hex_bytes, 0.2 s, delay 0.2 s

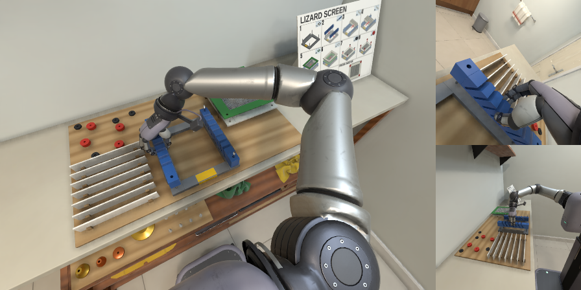R -162 438 289, 0 100 0, -90 0 -45, 23, tips 13 21 105, 20 57 106, 5 57 105, -8 36 47. Base. Head -27 56. Camera 1414, 0 83 56, 100 0 0

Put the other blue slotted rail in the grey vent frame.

7FD801886800800800E5B800800800800800800800800800800800800800800800800800
